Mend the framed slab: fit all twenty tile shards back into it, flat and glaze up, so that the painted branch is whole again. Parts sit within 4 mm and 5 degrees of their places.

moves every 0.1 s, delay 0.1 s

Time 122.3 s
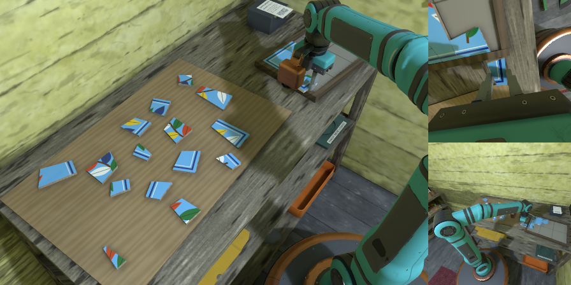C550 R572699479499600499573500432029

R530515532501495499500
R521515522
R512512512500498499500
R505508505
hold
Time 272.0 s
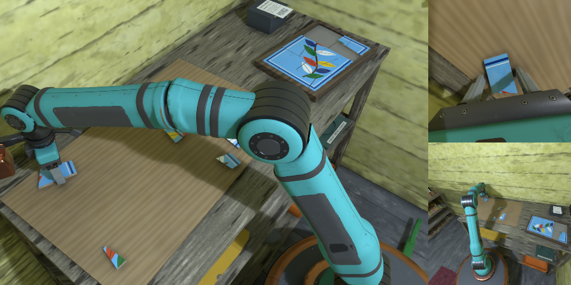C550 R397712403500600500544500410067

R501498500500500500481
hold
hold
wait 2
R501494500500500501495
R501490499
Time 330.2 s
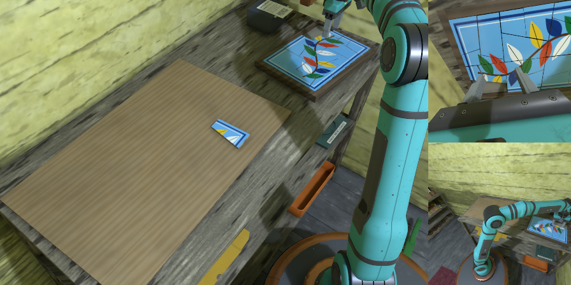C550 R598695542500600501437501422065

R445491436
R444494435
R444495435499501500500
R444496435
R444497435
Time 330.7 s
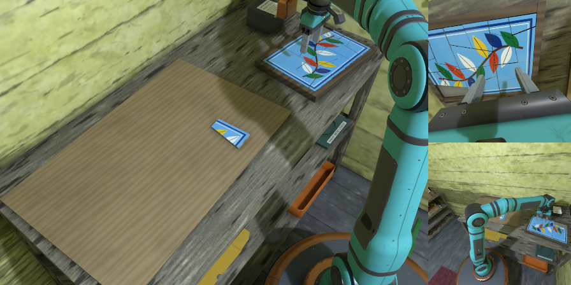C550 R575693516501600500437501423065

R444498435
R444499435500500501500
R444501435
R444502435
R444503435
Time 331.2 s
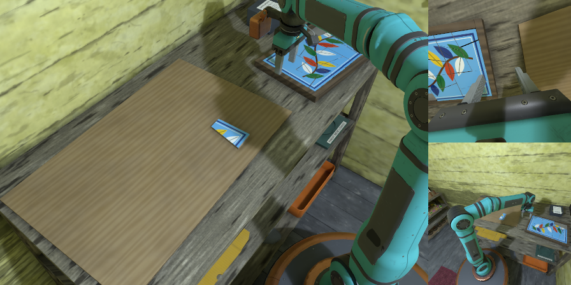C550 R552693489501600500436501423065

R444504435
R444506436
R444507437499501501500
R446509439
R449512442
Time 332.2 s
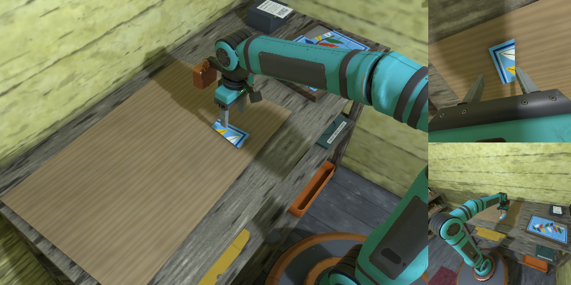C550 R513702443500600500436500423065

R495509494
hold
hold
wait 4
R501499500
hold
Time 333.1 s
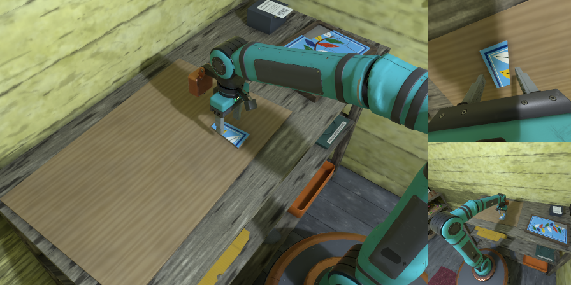C550 R511705441500600500436500424065

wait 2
R501504499
R501509499
R502514500
R501516500
R501514500
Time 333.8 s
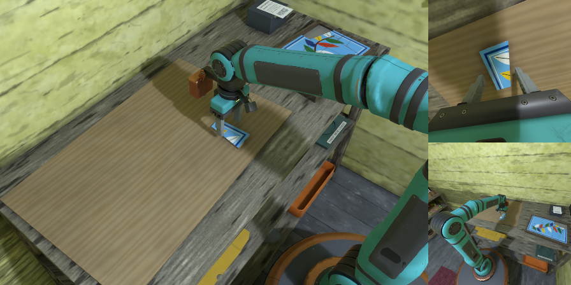C550 R511708441500600500436500424065

R501510499
R501505499
hold
hold
hold
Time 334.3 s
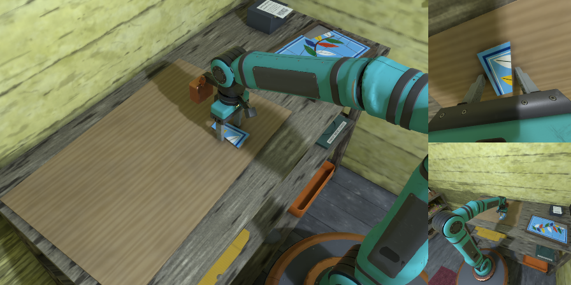C550 R511713441500600500436500424065

R500499499501500500481
hold
hold
hold
R501498500
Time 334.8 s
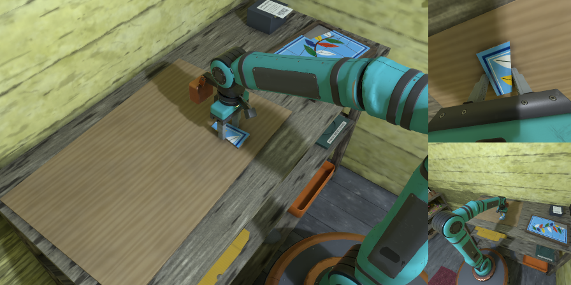C550 R511713441500600500436500424051

R501495500500500500495
R501491500
R501486499
R500484499
R500487499
hold
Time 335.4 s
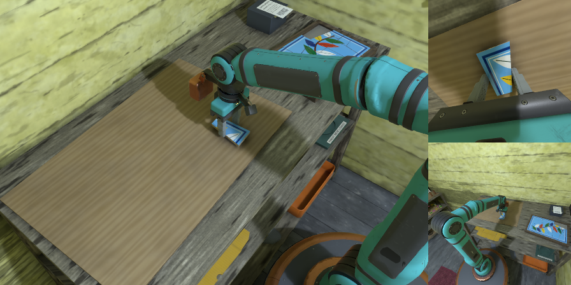C550 R511709441500600500436500424051

hold
hold
hold
R502495501
R504491503500499500500
R508486510500497500500
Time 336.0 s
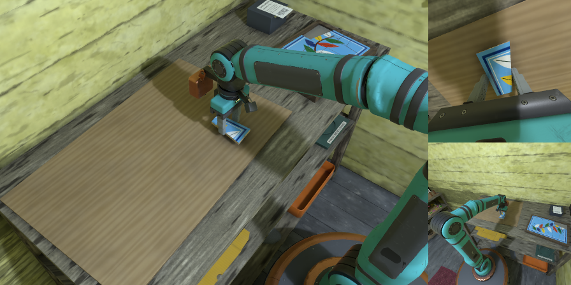C550 R511707441500600500436500423051

R514483518500494500500
R522482531500490500500
R530483542500486500500
R537485553500483500500
R542487559500481500500
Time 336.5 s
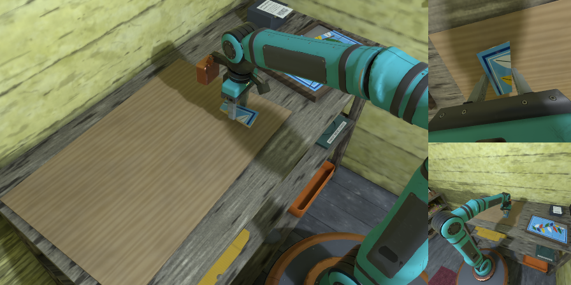C550 R518701453500600500446500416051

R545488564501480500500
R547490566501479499500
R547492567501478499500
R547494567501478499500
R548495568500478499500
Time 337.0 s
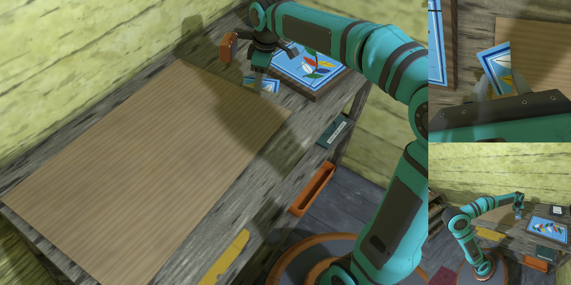C550 R536697480499600500473500404051

R548496568500478499500
R548497568501478499500
R547499567501478500500
R547500567501478500500
R547501567501478499500
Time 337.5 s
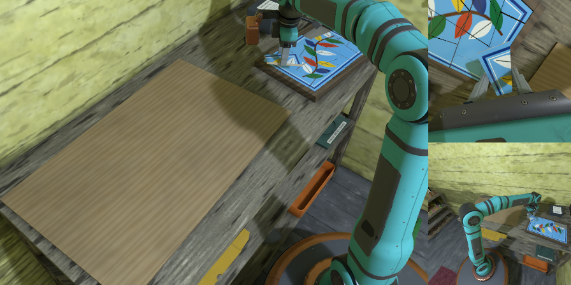C550 R556696508499600500505500400051

R547501567501478499500
R547502567501478499500
R547504567500478499500
R546506566500479499500
R544508563500480500500
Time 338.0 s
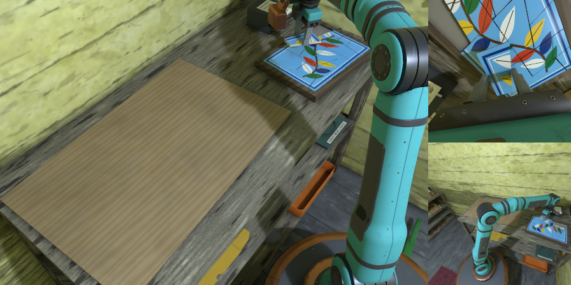C550 R575697537500600499536500407051

R541509559501481500500
R536510551501483500500
R530512543501485499500
R523512532501489499500
R515512522501493499500
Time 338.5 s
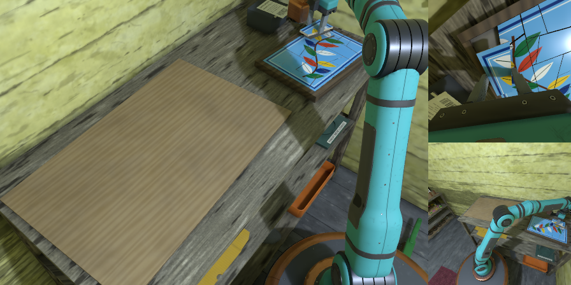C550 R590702560500600500558500419051

R509509512501496500500
R505506505
R502503501
hold
hold
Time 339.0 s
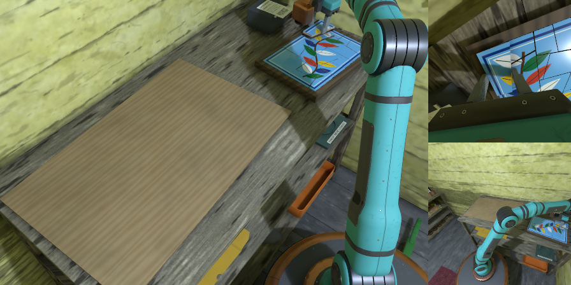C550 R594706565500600500562500422051

hold
hold
hold
R499498498
hold
R499497498
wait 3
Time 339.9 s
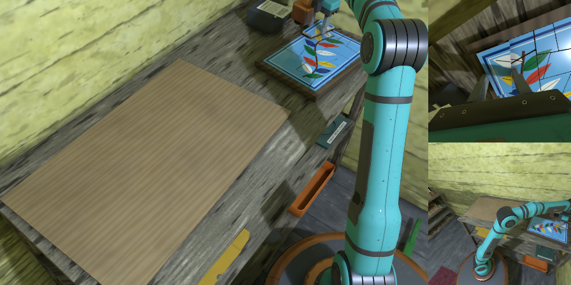C550 R593706564500600500562500422051

R500500499
R500503499
R500505499
R500505499
R500503499
R500502499
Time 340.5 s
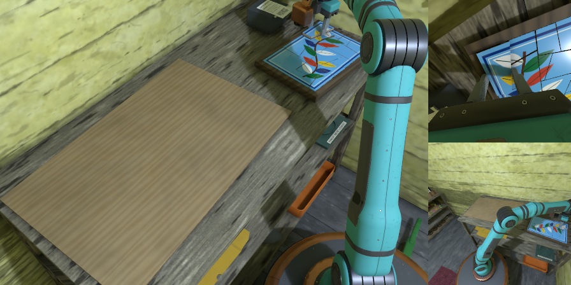C550 R593708564500600500562500422051

hold
hold
hold
hold
R500498499500500500510
R500498499500500500506
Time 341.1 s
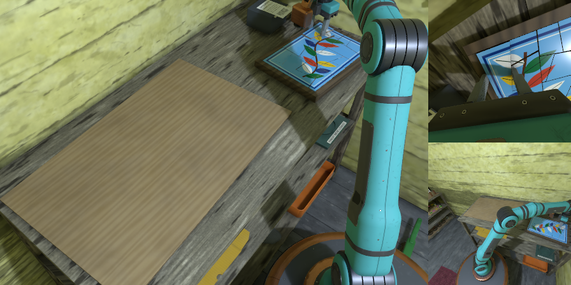C550 R593709564500600500562500422051

hold
hold
R500495499
R500489499
R500483498
R500480498
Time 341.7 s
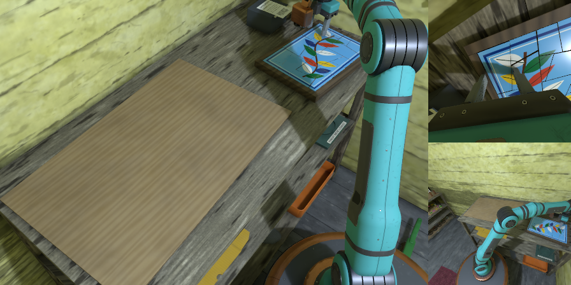C550 R593708565500600500562500422057

R500483498
R500489499
R500494499
hold
hold
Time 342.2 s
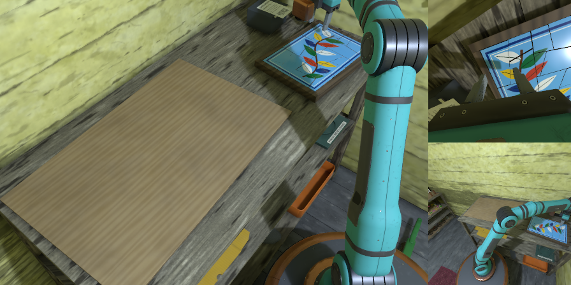C550 R593702564500600500562500422057

hold
R500498497500502500540
R500498494500505500540
R500496489500510500540
R500495484500515500530
R500493478500522500500
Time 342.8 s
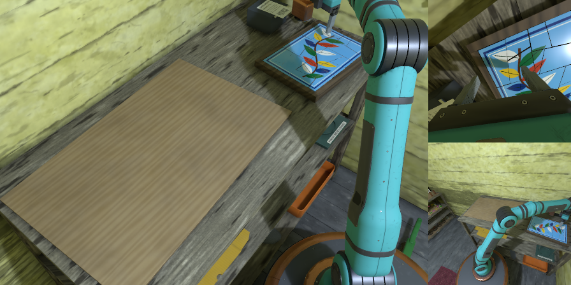C550 R593702563500600500558500419098

R500491472500528500500
R501489467500534500500
R501487463500538500500
R501485461500540500500
R501482460500541500500
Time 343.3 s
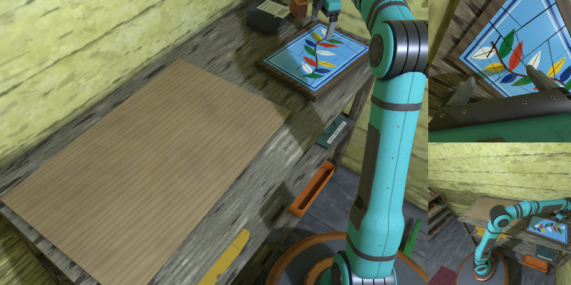C550 R594699552500600500521500402110

R500480460500541500500
R500477460500541500500
R500474461500540500500
R501470463500538500500
R501465467500534500500
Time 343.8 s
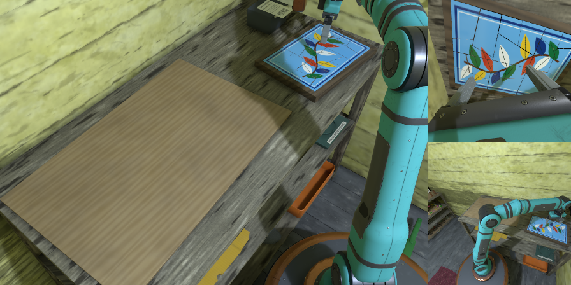C550 R594691536500600500463500407110

R501461472500528500500
R500463480500520500500
R500469487500512500500
R500477493500506500500
R500485497
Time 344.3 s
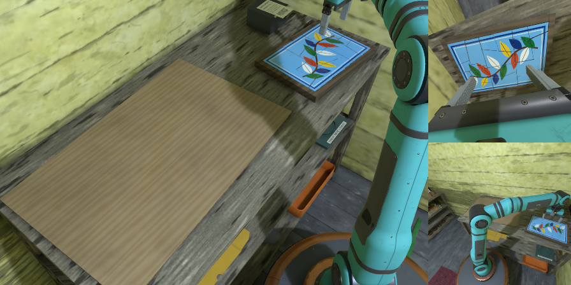C550 R594676525500600500430500428110

hold
R500496499
hold
hold
hold
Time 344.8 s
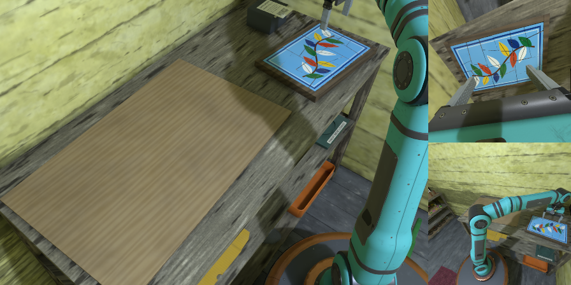C550 R594674525500600500429500429110

hold
hold
hold
hold
hold
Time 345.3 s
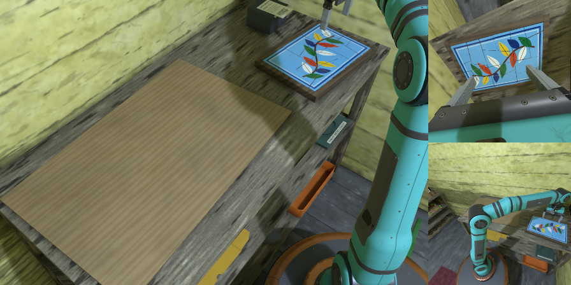C550 R594674525500600500429500429110

done
